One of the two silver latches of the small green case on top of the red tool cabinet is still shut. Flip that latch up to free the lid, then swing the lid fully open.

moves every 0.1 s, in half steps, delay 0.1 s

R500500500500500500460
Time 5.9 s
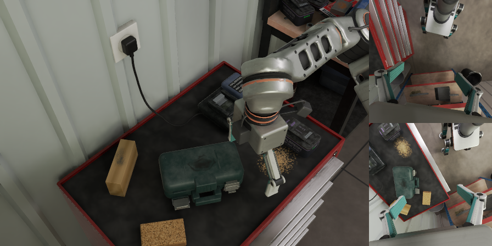C552 R532687367500600500543500410144e589645424 L578698265500600500544500410144e625647196

R500508506500490500460
R499518515500474500460
R497536528500460500460
R495552542500454500460
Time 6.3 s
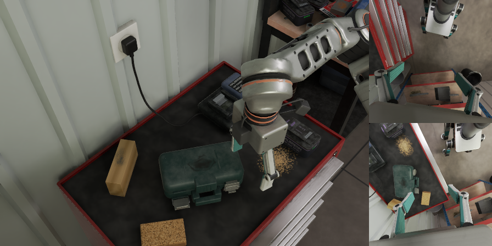C552 R531688369500600500551500414104e589646425 L578698265500600500544500410144e625647196

R493564551500452500460
R494570552500452500477
R494572552500452500500
R495572550502452499500
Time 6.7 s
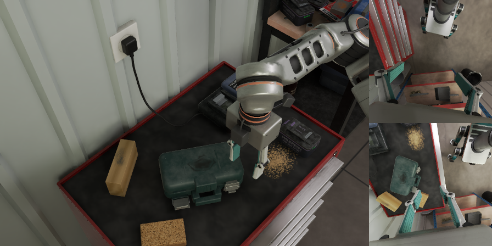C552 R530699377500600499573500432058e591654431 L578698265500600500544500410144e625647196

R495574548502452499500e506568532
R495574548502452499500e505572530
R494576546500454500500e509572529
R495578542500452500500
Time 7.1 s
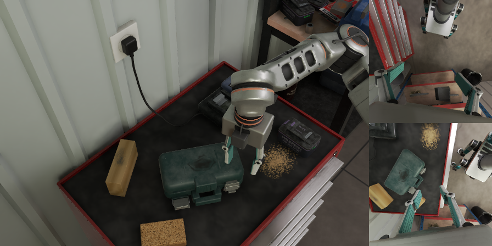C552 R529712386500600499589500455058e592666437 L578698265500600500544500410144e625647196

R497580537502452499500
R498582532502452499500
R497582530503452501500
R498584526503452501500
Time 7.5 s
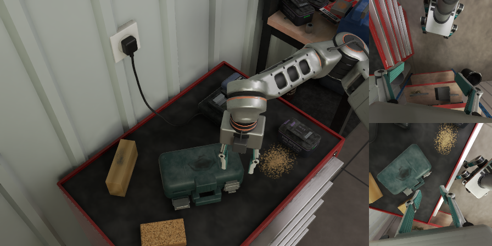C552 R528726392500600499598500482058e595675441 L578698265500600500544500410144e625647196

R500580521500452500500
R500570513500454500500
R499554509500462500500
R499536503500474500500
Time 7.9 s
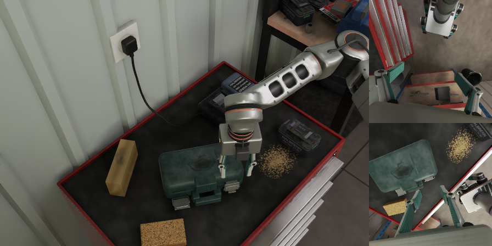C552 R528739395500600500599500511058e598675442 L578698265500600500544500410144e625647196

R501518502500486500500
hold
R500502500
hold
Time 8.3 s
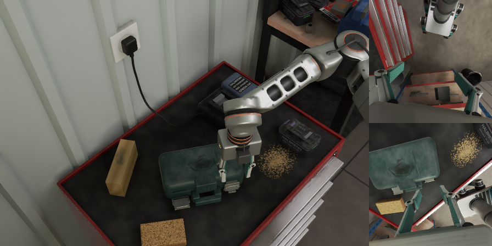C552 R528742395500600500598500520058e598675442 L578698265500600500544500410144e625647196

hold
R499536504
R499570509500498500500
R499590511
R497582511
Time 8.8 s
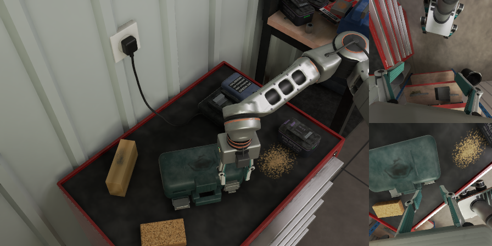C552 R528749396500600500598500520058e598676442 L579698265500600500544500410144e625647196

R499562509
R499544509
R500524506
R499512504
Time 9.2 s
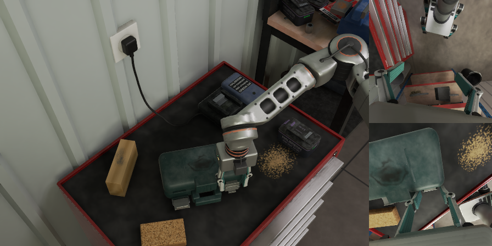C552 R528760398500600500598500521058e597678442 L579698265500600500544500410144e625647196

hold
hold
hold
R500500500500500500477
hold
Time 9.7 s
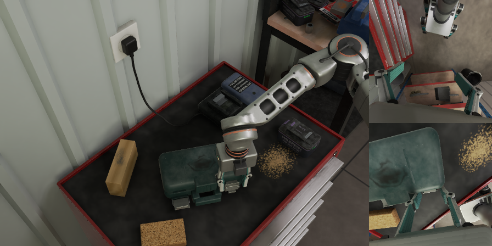C552 R528761398500600500598500521058e598678442 L578698265500600500544500410144e625647196

hold
hold
hold
hold
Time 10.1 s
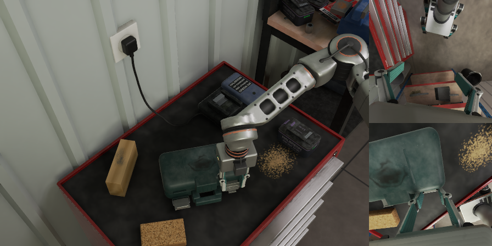C552 R528761398500600500598500521045e598678442 L578698265500600500544500410144e625647196

R500500500496500499500
R501498497482500497500
R501498496471500495500
R500498494463500491500
R498498494461502491500
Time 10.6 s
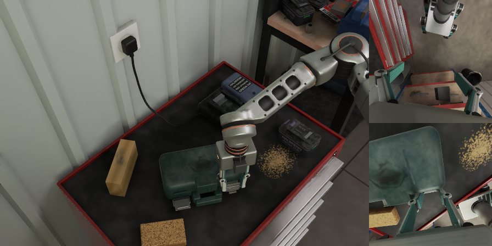C552 R528761398502600492598500521045e599677443 L578698265500600500544500410144e625647196

R499502492460500492500
R500506494471500495500
R501506496497500499500
R503510491518500503500
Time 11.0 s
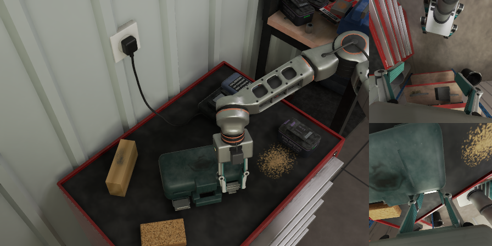C552 R528760397505597475598500521045e601676443 L578698265500600500544500410144e625647196

R505510488529500505500
R503506489533500506500
R503506489533500506500
R501506491525500505514
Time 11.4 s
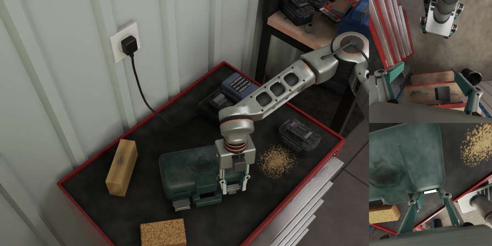C552 R528761396502599489598500520045e599677443 L579698265500600500544500410144e625647196

hold
R499504498504498501500
R500502500
hold
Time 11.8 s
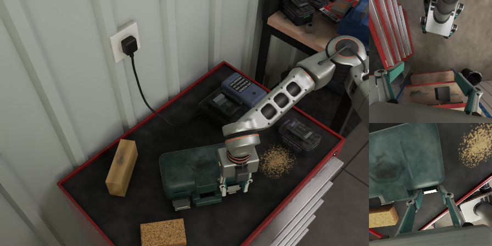C552 R529762395500600500598500520060e596679442 L578698265500600500544500410144e625647196

R500498500500500500500
hold
hold
hold
R501480502500502500500
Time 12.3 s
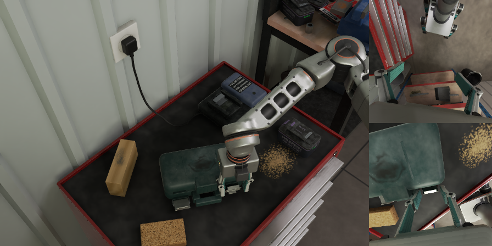C552 R529762395500600500598500521059e596679442 L578698265500600500544500410144e625647196

R499464504
R498464507
R498480507
hold
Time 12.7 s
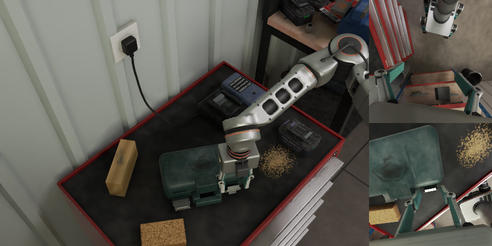C552 R528757395500600500598500520059e597677442 L579698265500600500544500410144e625647196

hold
hold
R502500499500500500460
R500500500500500500460
R500500500500500500460
